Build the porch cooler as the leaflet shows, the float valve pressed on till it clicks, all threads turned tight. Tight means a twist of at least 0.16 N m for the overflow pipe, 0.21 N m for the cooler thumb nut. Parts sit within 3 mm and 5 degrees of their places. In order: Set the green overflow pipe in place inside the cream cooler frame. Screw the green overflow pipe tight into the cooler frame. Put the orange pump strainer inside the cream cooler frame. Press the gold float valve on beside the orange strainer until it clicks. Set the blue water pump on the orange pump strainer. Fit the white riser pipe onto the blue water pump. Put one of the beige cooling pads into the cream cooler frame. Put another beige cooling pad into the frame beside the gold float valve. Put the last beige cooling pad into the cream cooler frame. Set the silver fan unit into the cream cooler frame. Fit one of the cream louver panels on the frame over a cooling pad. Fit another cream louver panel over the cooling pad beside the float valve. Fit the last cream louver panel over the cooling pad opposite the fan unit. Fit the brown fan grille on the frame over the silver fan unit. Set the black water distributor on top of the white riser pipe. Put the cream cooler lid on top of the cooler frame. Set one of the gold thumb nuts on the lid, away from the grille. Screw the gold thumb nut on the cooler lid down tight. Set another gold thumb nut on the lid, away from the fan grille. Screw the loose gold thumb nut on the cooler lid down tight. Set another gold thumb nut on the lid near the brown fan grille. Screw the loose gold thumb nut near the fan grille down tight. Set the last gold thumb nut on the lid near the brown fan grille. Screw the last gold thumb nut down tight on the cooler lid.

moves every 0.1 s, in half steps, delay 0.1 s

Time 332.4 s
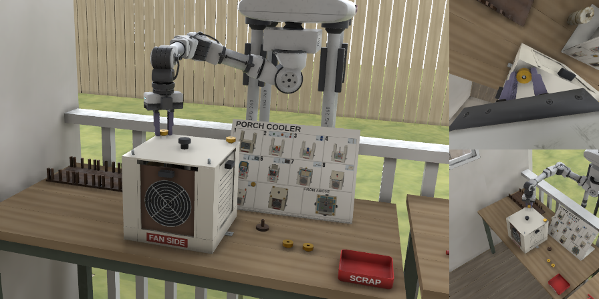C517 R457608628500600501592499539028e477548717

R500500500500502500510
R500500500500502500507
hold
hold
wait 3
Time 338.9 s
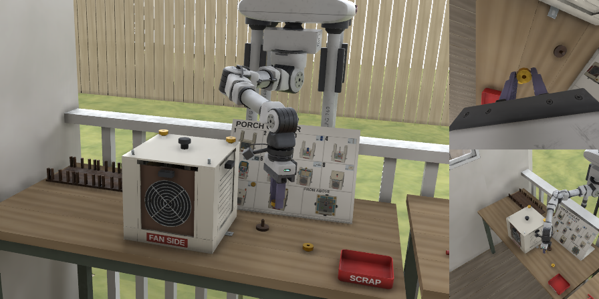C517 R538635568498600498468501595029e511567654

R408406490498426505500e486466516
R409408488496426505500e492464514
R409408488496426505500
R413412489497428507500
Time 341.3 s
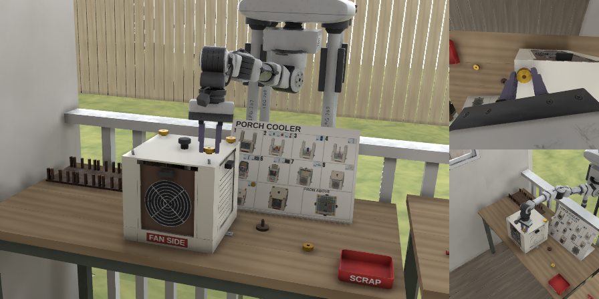C517 R495600562497600492400497501029e514557654

R500520500
R500518500
R500516500
R500510500
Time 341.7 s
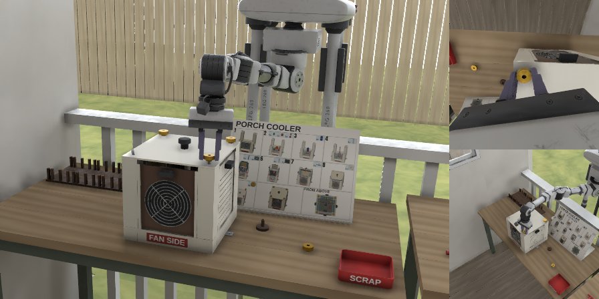C517 R495606562497600493400497501029e512559655

hold
hold
R500504500499546497500
R500504500499590493500
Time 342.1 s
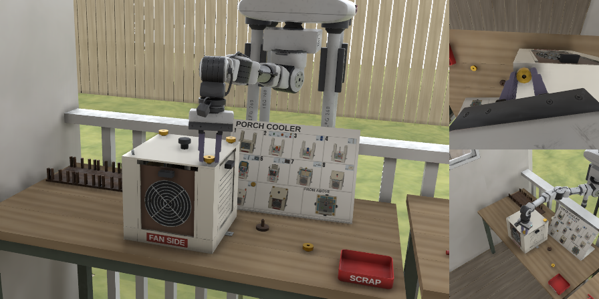C517 R495606562497600493400497503029e512559655

R500504500498612490500
R500502500498614490500
R500502500497614492500
R500502500495614491500
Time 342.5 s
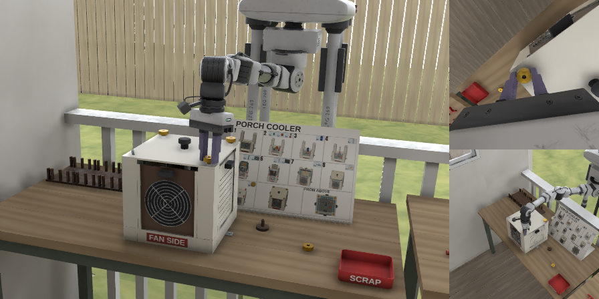C517 R495606562497600494430502572029e513559655

R500500500495614491500
R500500500496614489500
R500500500495614491500
R500500500495614491500
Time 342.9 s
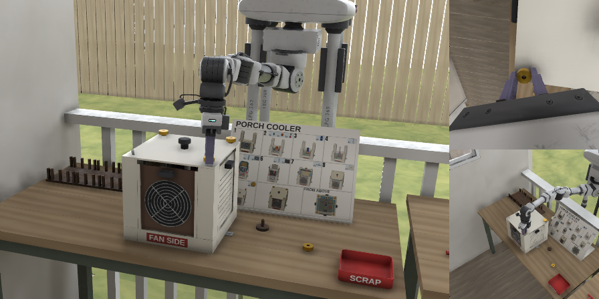C517 R495607562497600494493506600029e513559654

R500500500497614492500
R500500500497614492500
R500500500497614492500
R500498500497610492500
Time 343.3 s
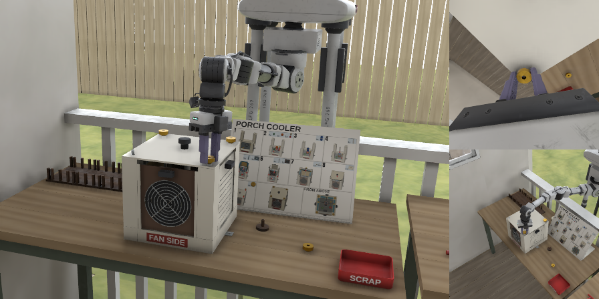C517 R495607562497600494574506567028e513558655

R500498500498588495500
R500500500497562497510
R500500500499536497508
R500500500499510497500
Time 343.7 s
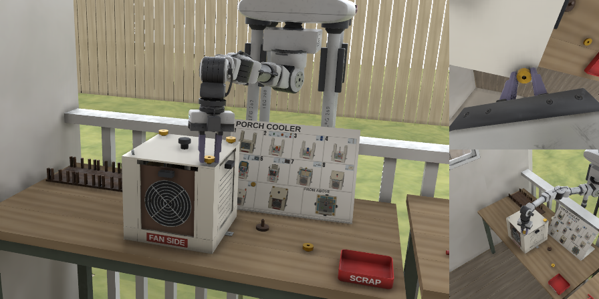C517 R495607562497600493599504517028e513558655

R500500500501462503500
R500498500502418505500
R500500500503394508500
R500500500503390508500
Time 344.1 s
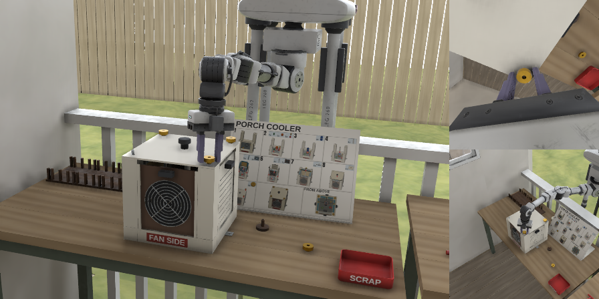C517 R495606562497600494592505540036e513558655

R500500500503388508500
R500500500503388508500
R500500500503388508500
R500500500503388508500
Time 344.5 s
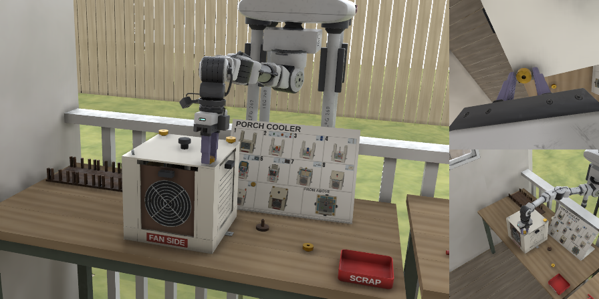C517 R495606562497600494537507593036e513558655

R500500500503388508500
R500500500503390508500
R500500500503390508500
R501500498503388508500
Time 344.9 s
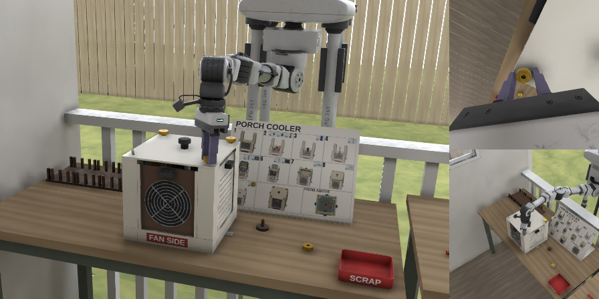C517 R494606562497600494451504587036e513559655

R500500500501388507500
R500500500501388507500
R498500499503390508500
R500500500503390508500
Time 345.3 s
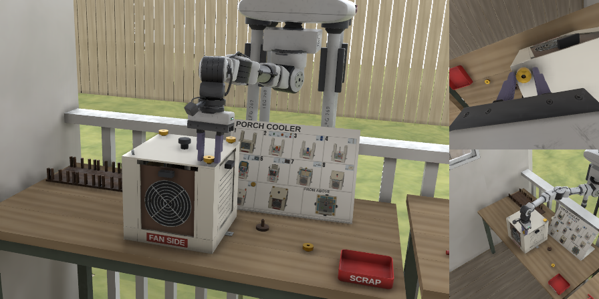C517 R494606562497600493404499527036e512559655

R500502500503388508500
R500500500502388510500
R500500500502388510500
R500498500503388508500
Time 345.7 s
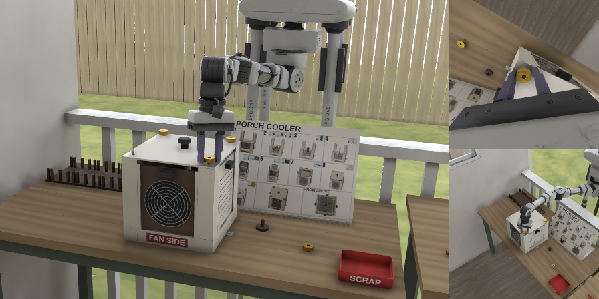C517 R495607562497600493413494451036e512559655

R500500500503390508500
R500500500503390508500
R500500500503388508500
R498500499503388508500
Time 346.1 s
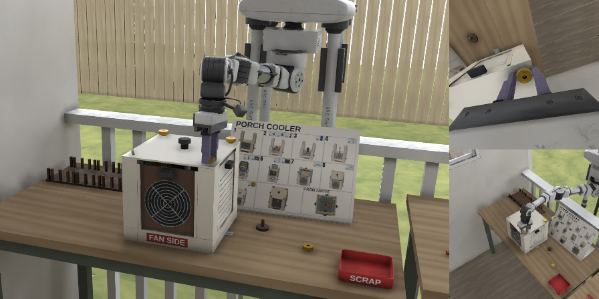C517 R495606562497600493473493404036e512559655

R500500500503388508500
R500500500503390508500
R500500500503390508500
R500500500503392508500
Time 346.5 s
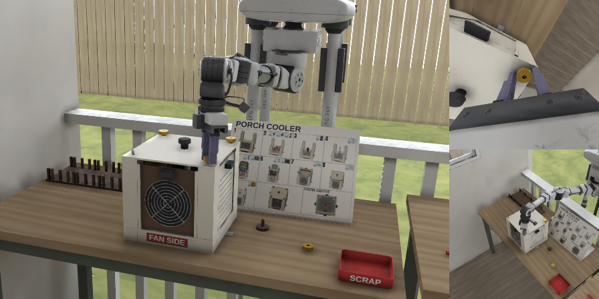C517 R495606562497600493549495413036e512560655

R500500500503412508500
R500500500502438505488
R500500500501464503500
R500500500500482500500
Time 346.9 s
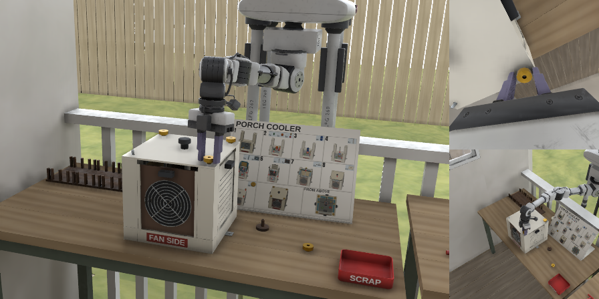C517 R494607562497600493588499452036e512560655

hold
hold
hold
hold
R500500500499544497500
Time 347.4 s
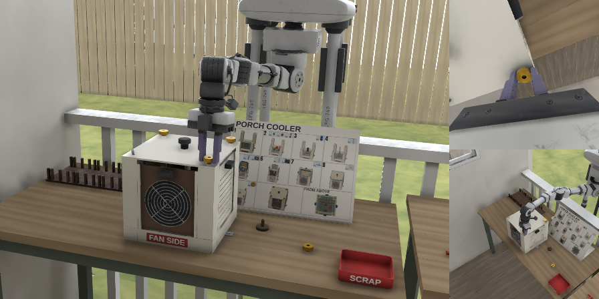C517 R495607562497600493590499457028e512560655

R500500500498588495500
R500500500497610492500
R500500500496610489500
R500500500496612489500
